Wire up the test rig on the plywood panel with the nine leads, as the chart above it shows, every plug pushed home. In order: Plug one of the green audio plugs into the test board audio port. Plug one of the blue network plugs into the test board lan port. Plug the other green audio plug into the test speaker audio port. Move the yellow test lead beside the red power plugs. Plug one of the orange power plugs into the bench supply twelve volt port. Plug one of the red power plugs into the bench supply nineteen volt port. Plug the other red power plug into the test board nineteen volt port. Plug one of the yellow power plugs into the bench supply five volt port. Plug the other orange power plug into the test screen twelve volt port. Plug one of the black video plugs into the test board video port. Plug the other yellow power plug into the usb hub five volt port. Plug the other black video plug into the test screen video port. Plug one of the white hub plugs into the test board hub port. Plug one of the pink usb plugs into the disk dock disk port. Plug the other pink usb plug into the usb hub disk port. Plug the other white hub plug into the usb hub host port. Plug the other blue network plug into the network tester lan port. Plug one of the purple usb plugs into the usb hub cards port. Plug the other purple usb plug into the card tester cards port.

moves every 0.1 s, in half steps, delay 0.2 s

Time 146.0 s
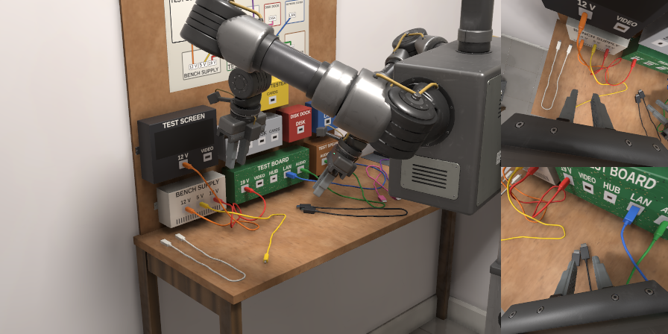C519 R537676697443582503505500600030e608591744 L485637648482597518570500572026e479545583

R463528509498504500500
R459536509498504500500
R465536508500504500500
R477526507
R490514510
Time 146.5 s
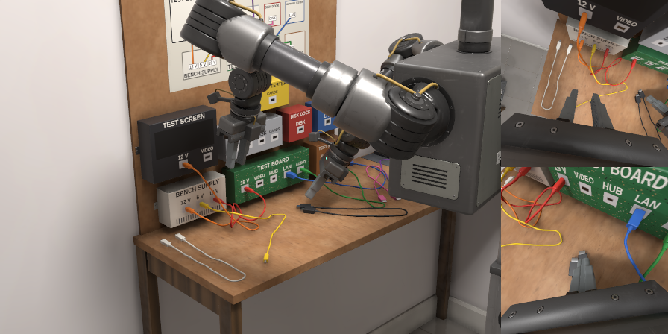C519 R530682699443582504508500600000e604596742 L485637648482597518570500572026e479545583

R498504517
R501504522
R503502524500500500510
R506490517500500500507
R512476508500500500527
